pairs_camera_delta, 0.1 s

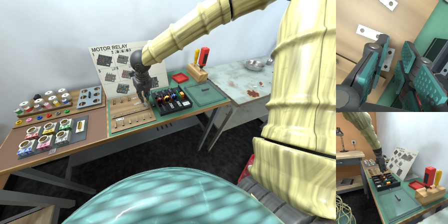R -142 -88 654, -13 51 85, 82 -43 39, 21. Camera 482, 0 -67 -74

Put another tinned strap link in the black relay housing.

position x=-2 y=+6 z=+11 rotation rx=+0.3 ry=+0.0 rz=+0.0
